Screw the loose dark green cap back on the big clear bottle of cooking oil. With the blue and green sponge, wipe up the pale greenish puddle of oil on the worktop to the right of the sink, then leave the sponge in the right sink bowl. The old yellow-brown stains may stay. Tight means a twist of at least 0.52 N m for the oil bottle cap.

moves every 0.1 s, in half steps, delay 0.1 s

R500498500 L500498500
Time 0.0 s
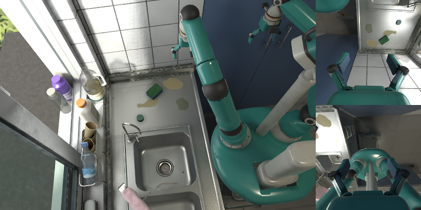C562 R605716443500600500599500511096e653692403 L518716426500600500401500489096e539691366

L492500499501502504500
L480504499500502510494
L455510499500506522500
L429516499498510537493
L407520499493516548500
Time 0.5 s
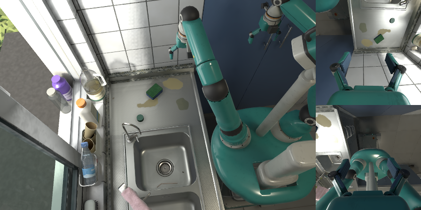C562 R605716443500600500599500511096e653693403 L511718426488599500401488493089e539691365

L392522499489522555493
L388522498483526555500
L388522498477530556493
L389522500470534553500
L391522499466536550494
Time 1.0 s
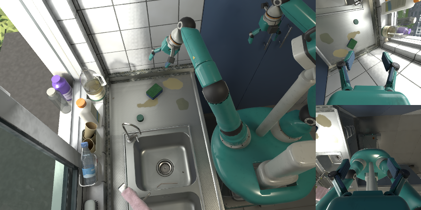C562 R605716443500600500599500511096e653693403 L483725426443582494419445520073e539691363

L392522499461536547500
L394522499456536542495
L395522501453536538500
L395524501451538534500
L395524501448538531500
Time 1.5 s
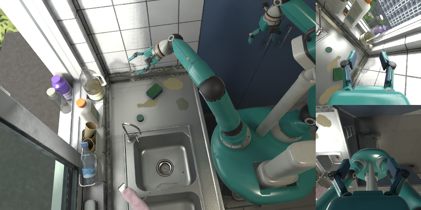C562 R605716443500600500599500511096e653693403 L454731426415552492456438565063e537692367

L395524501446538529500
L395524501446538527500
L395524501445538523500
L399522500447536521500
L409520500450532518500
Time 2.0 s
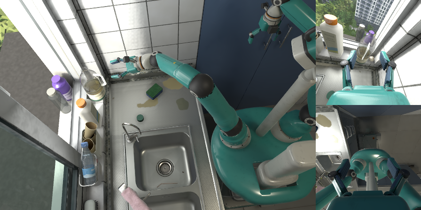C562 R605716443500600500599500511096e653693403 L426738427404529503495473596063e528697373

L431516499462524514500
L455510499475516510500
L476504500487510506500
L490500500494504503500
L496496499
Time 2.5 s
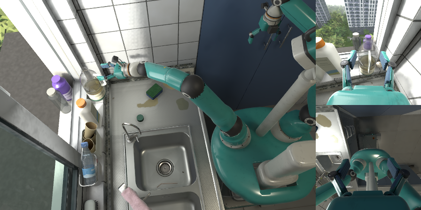C562 R605716443500600500599500511096e653693403 L412742427403522513513499599063e520703376

hold
hold
hold
hold
hold
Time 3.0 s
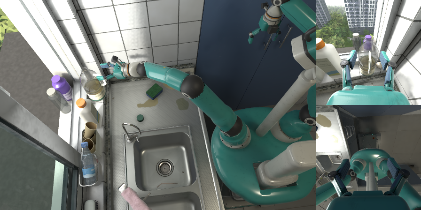C562 R605716443500600500599500511096e653693403 L412742427403522513513500599063e520703376

L502496498
hold
hold
L498498498
L486498502
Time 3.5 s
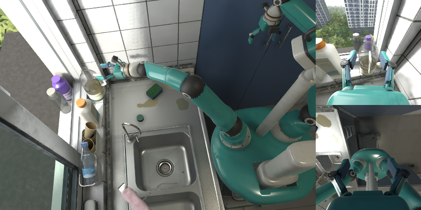C562 R605716443500600500599500511096e653693403 L412742427403522513513500599063e520703376

L472500504
L452502506
L435504509
L429504509
L433502509
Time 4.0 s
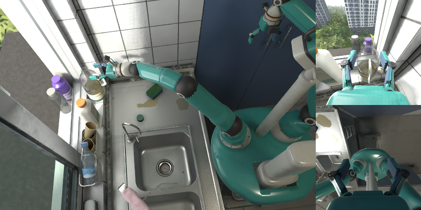C562 R605716443500600500599500511096e653693403 L400743429403522512513500599063e514709380

L442500507
L454500505
L468498503
L480498501
hold
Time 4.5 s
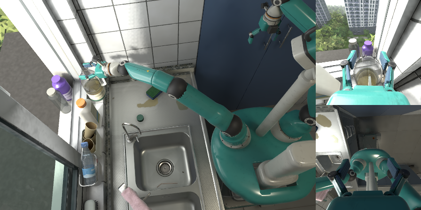C562 R605716443500600500599500511096e653693403 L388744431403522512513500599063e505720386

L496498501
L498496500
hold
hold
L500496502500500500485
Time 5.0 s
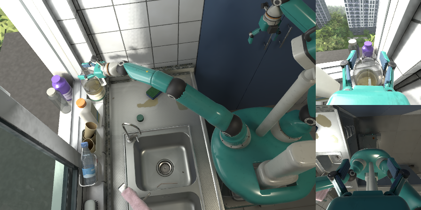C562 R605716443500600500599500511096e653693403 L387744431403522512513500599063e504722386

L501496504500500500460
L501496504500500500460
L500498500500500500460
L500498498500500500460
L500498498500500500462
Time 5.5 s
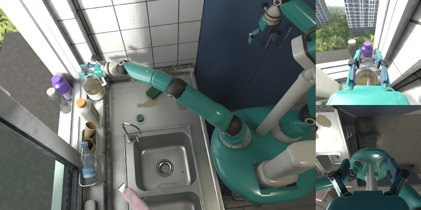C562 R605716443500600500599500511096e653693403 L387743431403522512513500599033e504722387

hold
hold
L502490502
L508482501
L529472503
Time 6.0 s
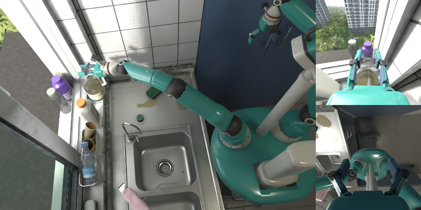C562 R605716443500600500599500511096e653693403 L387743432403522512513500599033e504722387

R504496497 L551464504
L578466508
L595480513
L606492517
L608500517500498500500
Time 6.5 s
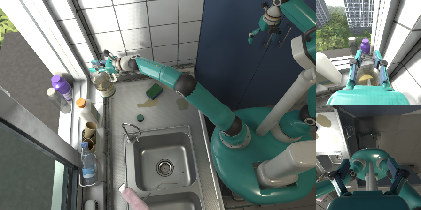C562 R605716443500600500599500511096e653693403 L405739434403523513513500599033e514710383

L608506517500496500500
R502498498 L608510517
L606514519502496502500
L606516517502494502500
L606516517500494500500
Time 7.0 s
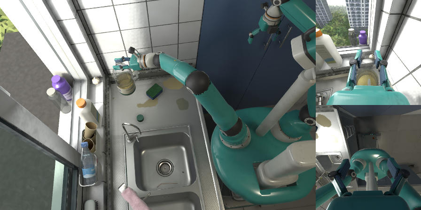C562 R605716443500600500599500511096e653693403 L434743439403523510510500599033e525700379

L606516517500494500500
L606516517500494502500
L606516519500494502500
L608516519500494500500
L608516519502494500500
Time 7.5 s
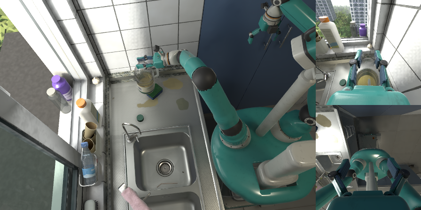C562 R605716443500600500599500511096e653693403 L462749444403523505506500600033e531697381

L608518519500494502500
L606518519500494502500
L606518519500494502500
L606518517500494502500
L604522518500494500500
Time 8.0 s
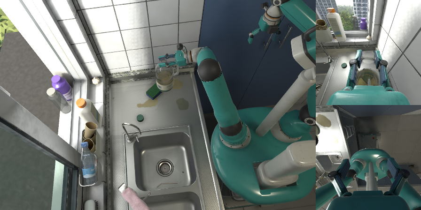C562 R605716443500600500599500511096e653693403 L490755450403523501501500600033e538697391

L598528517500494500500
L583542513
L564550510
L541548505
L523538502
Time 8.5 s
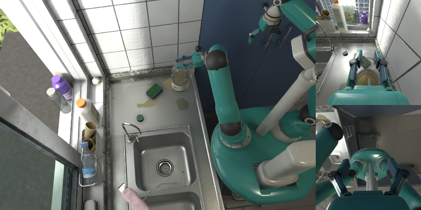C562 R605716443500600500599500511096e653693402 L512766454403523498498499600033e547702406

L510524500
L502512498498498500529
hold
hold
hold
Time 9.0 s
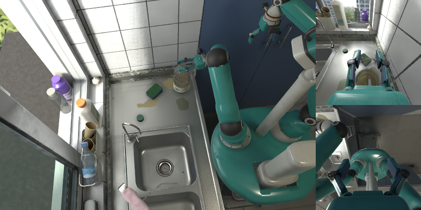C562 R605716443500600500599500511096e653692402 L514771454403522497497500600053e549705412

hold
hold
hold
hold
L504484499
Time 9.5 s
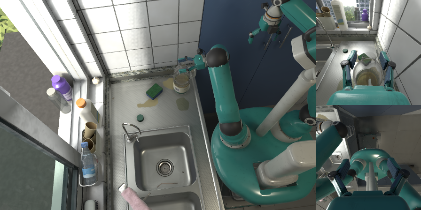C562 R605716443500600500599500511096e653692403 L514771454403522497497500600062e549705411

L506468499502500500500
L503448495504498497500
L500440490507492493500
L487454480518480485500
L473478470527468477500
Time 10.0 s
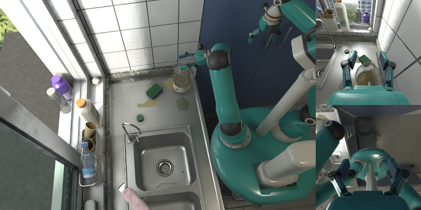C562 R605716443500600500599500511096e653692403 L514761453404527494493496600062e549701405

L457504458536456472500
L448524454544448469500
L446532452546442470500
L448532452546440472500
L450532453545438475500
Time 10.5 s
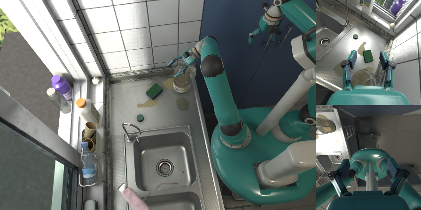C562 R605716443500600500599500511096e653692403 L502765441423557470447470579062e541698396

L450530455543436479500
L450530455542434483500
L450530455542434485500
L451530457541432487500
L451528457539430490500
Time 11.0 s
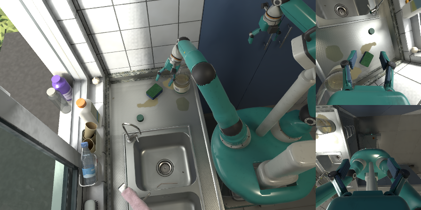C562 R605716443500600500599500511096e653692402 L488774430458582462409462519062e532699388

L451528457535430492500
L451530457533430493500
L449530458534428495500
L447528458532426497500
L447528458530426499500
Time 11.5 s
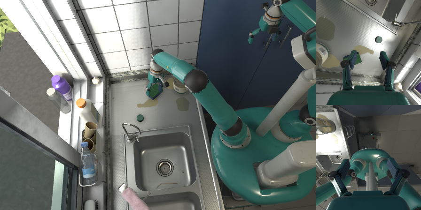C562 R605716443500600500599500511096e653692403 L474783418487595473419474447062e524702382

L447530458528426500500
L446530456526426500500
L447532458526428500500
L451544461522438500500
L460558466516452501500
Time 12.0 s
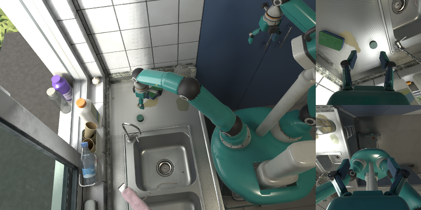C562 R605716443500600500599500511096e653692403 L460792407500600494472494404062e517705375

L470572476510472500500
L479574483504488501500
L488558490500496502500
L495536493
L497516496
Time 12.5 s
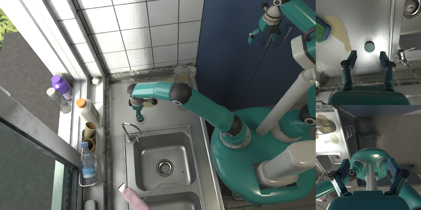C562 R605716443500600500599500511096e653692403 L454809402500600500491500400062e509713375

L500504498
L500500500
hold
hold
hold
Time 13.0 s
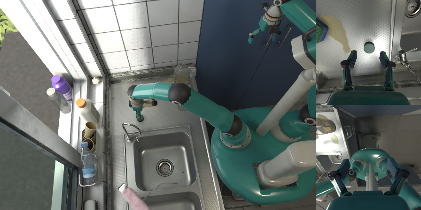C562 R605716443500600500599500511096e653692403 L453811402500600500490500400062e508714375

L498508498
L493522497
L489540496
L487552496
L489552498
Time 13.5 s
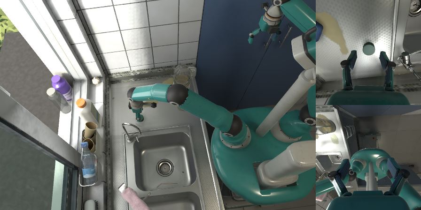C562 R605716443500600500599500511096e653692403 L452819402500600500490500400062e504719376

L494546499
L500532500
L502518500
L500506500
hold
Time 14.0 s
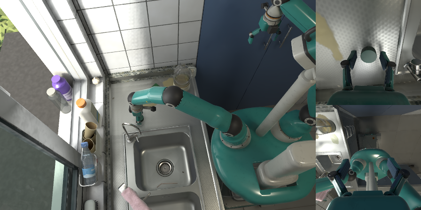C562 R605716443500600500599500511096e653692403 L451827402500600500490500400062e501723377

L500498498
hold
hold
L500498500
L500498500500500500460
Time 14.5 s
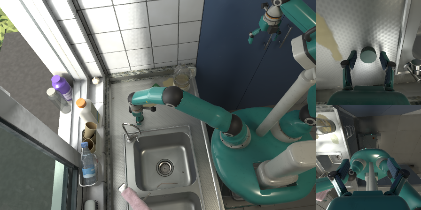C562 R605716443500600500599500511096e653692403 L451827401500600500490500400062e501723377

L500498500500500500460
L500498500500500500460
hold
L500498500500500500460
L500498500500500500460
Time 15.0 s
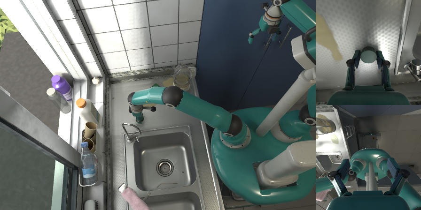C562 R605716443500600500599500511096e653692403 L451827402500600500490500400040e501723377

L500498500500500500490
L502498498500500500490
L502494498500500500490
L502482500
R500498500500498500500 L505466503502498500500
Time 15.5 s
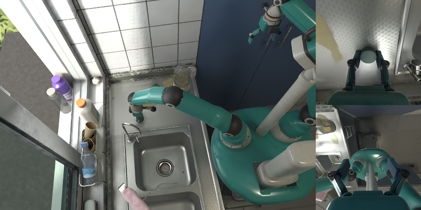C562 R605716443500600500599500511096e653692403 L451827401500600500490500400040e501723377

R496502501497492505500 L514440510502492498500
R490510500491482509496 L527418516502482498500
R482520503487466518500 L545404529503466495500
R472530504482452527493 L563402540507452493500
R464538506479442536500 L575402549509442491500
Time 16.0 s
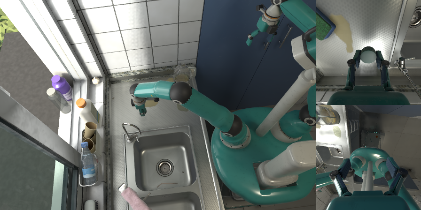C562 R602720444491599492595511529090e654693404 L458808406501600502509502400040e509713375

R461544506479440544496 L580402554508436489500
R459544507480442550500 L582402554508434489500
R457546507483444555496 L582404556508434489500
R455548507488450563500 L582404554508434489500
R453548508489456569495 L582404554508434489500
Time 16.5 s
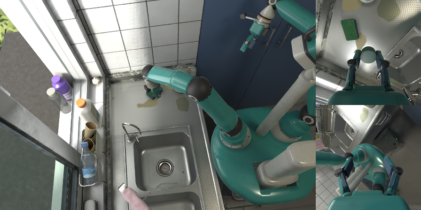C562 R591732446462585462554553565081e657696412 L480783421505599512563506423040e525698371

R451550508493466572500 L582406554508436489500
R449554510498474575495 L582414556508438489500
R443558513504486578500 L582430556509444491500
R439562514510496577496 L580448554509450491500
R438568516520508574500 L575468551507460493500
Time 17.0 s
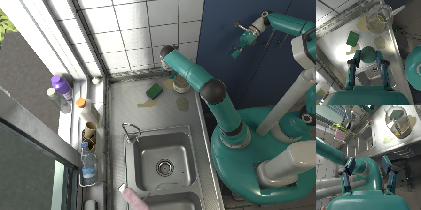C562 R577747449428546448492569572071e660702422 L501761435504598522595503468040e537692363

R434574517531520568500 L566484544505468493500
R432578519543528554500 L548494533503478495500
R432578519553532538500 L529496520502486498500
R438574518558532523500 L516496510502494498500
R446568515558530511500
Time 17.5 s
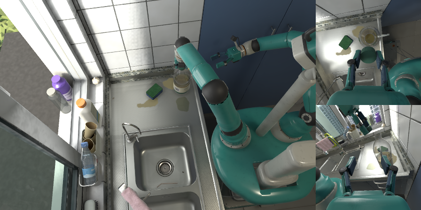C562 R559767454405518475481530593068e656710430 L515758444502597525600500491040e539691363

R459552511547522503500
R474532504532514497500 L500498500
R488514502516508497500
R496502499
hold
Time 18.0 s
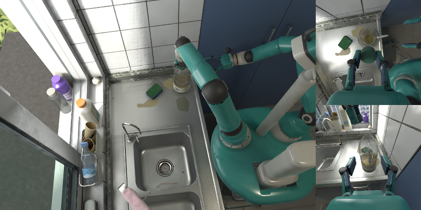C562 R551777457402521495495500600068e648713431 L515758444503597526600500491040e539691363

hold
hold
hold
R500496498
R500494498
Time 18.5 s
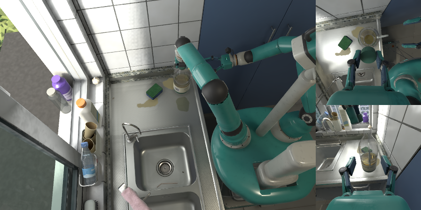C562 R551777456402521495495500600068e648713431 L515758444503597526600500491040e539691363

hold
hold
hold
R494500499500500500497 L502508510
R486502498500498500491 L503516522
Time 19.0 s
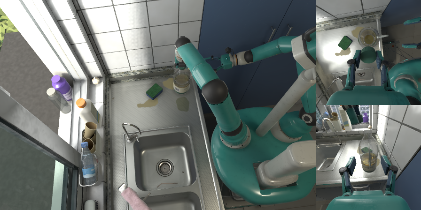C562 R551777456402521495495500600068e648712431 L515758445503597526600500491040e539691363

R471504499 L504522528
R464506500500498500487 L502520528
R459508496 L502514522
R457508497 L501508520
R457508497500498500500 L503502518
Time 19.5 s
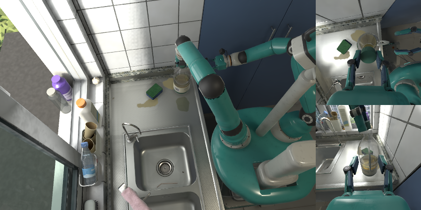C562 R542779456402521493493500600054e642715431 L516764451503597526600500490040e537692369

R461506498 L503500516498500500500
R471504499 L502500512486498502500
R482502499 L501500508474498502500
R492500499 L501502506466500503500
L501504504468500503500
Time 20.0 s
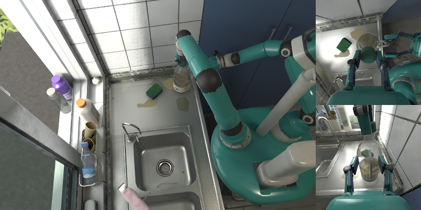C562 R534781456403521492492500600054e635719432 L516764455501599513600500491040e535694377

R500498500 L500510498480500503500
L499512494492500501500
L499508494
hold
hold
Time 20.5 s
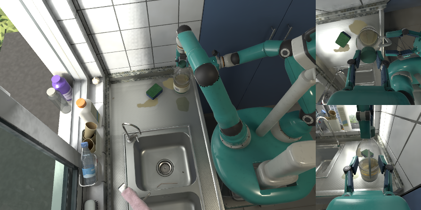C562 R534781456402521492492500600054e635720432 L516767454500600500600500491040e534697386

R500498500500500500460
R500498498500500500460
R500498498500500500460
R500498498500500500460
R500496500502500500466
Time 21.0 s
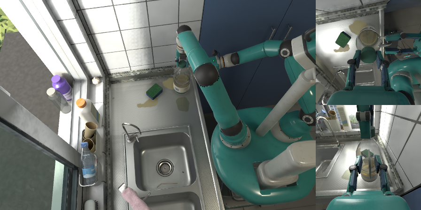C562 R534781456402521492492500600027e635720432 L516767454500600500600500491040e534697386

hold
hold
hold
hold
hold
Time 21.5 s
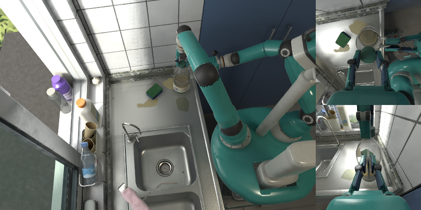C562 R534781456403521492492500600012e635720432 L516767454500600500600500491040e534697386

L500500500
L500504500500506500500
L500504498500528500500
L500500500500554500500
L502500500500582500500
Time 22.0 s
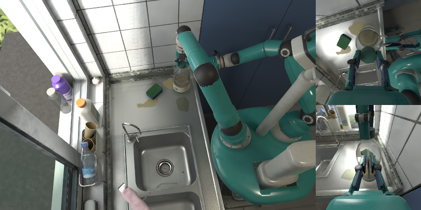C562 R534781456403521493492500600012e635719432 L516768454500600500597500478040e534697386

L502500500500602500500
L502500500502610500500
L502500500502612500500
L502500500500612500500
L502500500500612500500
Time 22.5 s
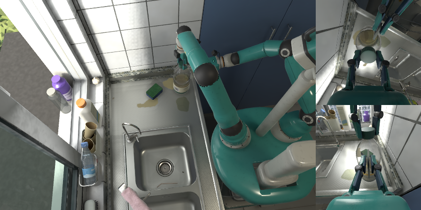C562 R534781456403521493492500600012e635719431 L516768454500600500539500408040e534697386

L502500498500612500500
L502500498500612500500
L502500498500612500500
L502500498500612500500
L502500498500612500500
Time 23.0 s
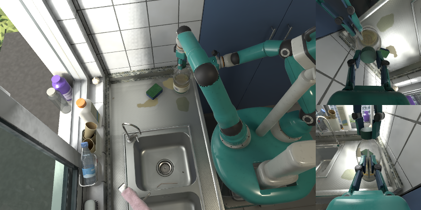C562 R534781456403521492492500600012e635719431 L516768455500600500433500425040e534697386

L502500498500612500500
L502500498500612500500
L502500498500612500500
L502500498500612500500
L502500498500614500500
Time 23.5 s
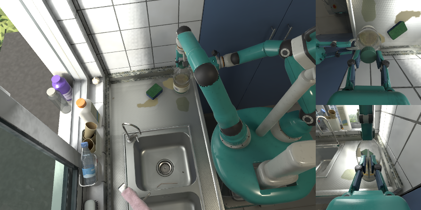C562 R534781456403521492492500600012e635719431 L516768455500600501400500509040e534697386

L500500498500612500500
L500500498500612500500
L500500498500612500500
L500500498500608502500
L500500498500584502500
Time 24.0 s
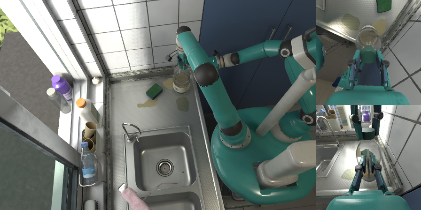C562 R534781456403521492492500600012e635719431 L516769455500600500456500590040e534697386

L500500498500556500500
L500500498500544500500
L500500498500544500500
L500500498500546500500
L500500498500544500500
